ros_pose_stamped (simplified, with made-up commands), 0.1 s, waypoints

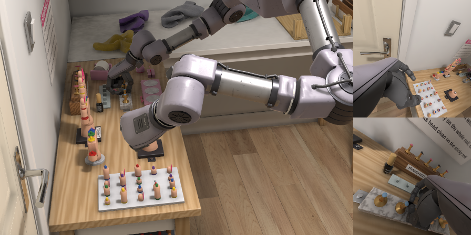R 350 -499 14, 0 0 -100, 92 -38 0, 0, tips 16 34 107, 22 54 110, 5 43 71, -11 40 63, -27 37 57. L 441 312 310, -29 -67 -69, -96 25 16, 24, tips 15 -20 125, 23 -73 125, 5 -43 74, -11 -40 66, -27 -38 59. Base. Camera 675 1431 949, -24 -85 -47, -96 29 -5
right_pose: {position: {x: 0.3499, y: -0.4995, z: 0.0135}, orientation: {x: -0.831, y: -0.556, z: 0.000, w: 0.001}}
right_gripper: {position: 0.0000}
right_thumb: {thumb_x: 0.0156, thumb_y: 0.0339, thumb_z: 0.1071}
right_index: {index_x: 0.0215, index_y: 0.0544, index_z: 0.1095}
right_middle: {middle_x: 0.0050, middle_y: 0.0432, middle_z: 0.0713}
right_ring: {ring_x: -0.0114, ring_y: 0.0404, ring_z: 0.0629}
right_little: {little_x: -0.0271, little_y: 0.0374, little_z: 0.0568}
left_pose: {position: {x: 0.4406, y: 0.3116, z: 0.3100}, orientation: {x: 0.586, y: -0.708, z: 0.181, w: 0.352}}
left_gripper: {position: 0.0235}
left_thumb: {thumb_x: 0.0148, thumb_y: -0.0196, thumb_z: 0.1248}
left_index: {index_x: 0.0228, index_y: -0.0727, index_z: 0.1252}
left_middle: {middle_x: 0.0050, middle_y: -0.0434, middle_z: 0.0744}
left_ring: {ring_x: -0.0113, ring_y: -0.0404, ring_z: 0.0660}
left_little: {little_x: -0.0271, little_y: -0.0380, little_z: 0.0595}
base: {forward: 0.0000, left: 0.0000, turn_left: 0.000}

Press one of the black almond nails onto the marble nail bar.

right_pose: {position: {x: 0.3496, y: -0.4997, z: 0.0139}, orientation: {x: -0.834, y: -0.551, z: -0.001, w: 0.001}}
right_thumb: {thumb_x: 0.0156, thumb_y: 0.0370, thumb_z: 0.1067}
right_index: {index_x: 0.0215, index_y: 0.0494, index_z: 0.1075}
right_middle: {middle_x: 0.0050, middle_y: 0.0432, middle_z: 0.0692}
right_ring: {ring_x: -0.0114, ring_y: 0.0414, ring_z: 0.0601}
right_little: {little_x: -0.0271, little_y: 0.0384, little_z: 0.0545}
left_pose: {position: {x: 0.4405, y: 0.3116, z: 0.3103}, orientation: {x: 0.587, y: -0.708, z: 0.177, w: 0.351}}
left_gripper: {position: 0.0242}
left_thumb: {thumb_x: 0.0145, thumb_y: -0.0194, thumb_z: 0.1244}
left_index: {index_x: 0.0228, index_y: -0.0736, index_z: 0.1254}
left_middle: {middle_x: 0.0050, middle_y: -0.0434, middle_z: 0.0738}
left_ring: {ring_x: -0.0113, ring_y: -0.0402, ring_z: 0.0656}
left_little: {little_x: -0.0271, little_y: -0.0377, little_z: 0.0586}
base: {forward: 0.0001, left: 0.0000, turn_left: 0.000}
